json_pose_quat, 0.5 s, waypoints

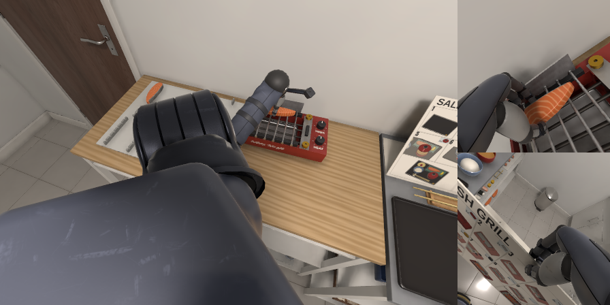R 416 -375 384, -16 14 -98, 73 -65 -21, 0, tips 15 39 124, 21 54 125, 4 50 126, -12 47 121, -27 50 109. L 429 583 117, 0 0 -100, -58 -82 0, 20, tips 15 -22 124, 15 -71 126, 6 -44 65, -10 -42 57, -22 -42 52. Base. Head 73 56. Camera 72 68 696, 17 53 -83, 95 -30 0
{"right": {"position": [0.416, -0.375, 0.384], "rotation": [0.094, -0.908, -0.406, 0.044], "gripper": 0.000, "thumb": [0.015, 0.039, 0.124], "index": [0.021, 0.054, 0.125], "middle": [0.004, 0.050, 0.126], "ring": [-0.012, 0.047, 0.121], "little": [-0.027, 0.050, 0.109]}, "left": {"position": [0.429, 0.583, 0.117], "rotation": [0.000, 0.953, -0.304, 0.000], "gripper": 0.020, "thumb": [0.015, -0.022, 0.124], "index": [0.015, -0.071, 0.126], "middle": [0.006, -0.044, 0.065], "ring": [-0.010, -0.042, 0.057], "little": [-0.022, -0.042, 0.052]}, "base": [0.000, 0.000, 0.000], "head": [1.266, 0.978]}

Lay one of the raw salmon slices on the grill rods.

{"right": {"position": [0.416, -0.375, 0.385], "thumb": [0.013, 0.056, 0.118], "index": [0.020, 0.044, 0.121], "middle": [0.004, 0.046, 0.124], "ring": [-0.012, 0.045, 0.120], "little": [-0.027, 0.049, 0.109]}, "left": {"position": [0.431, 0.586, 0.103], "rotation": [0.000, 0.951, -0.308, 0.004], "gripper": 0.006, "thumb": [0.016, -0.028, 0.123], "index": [0.016, -0.064, 0.124], "ring": [-0.010, -0.041, 0.058], "little": [-0.021, -0.042, 0.052]}, "head": [1.265, 0.978]}
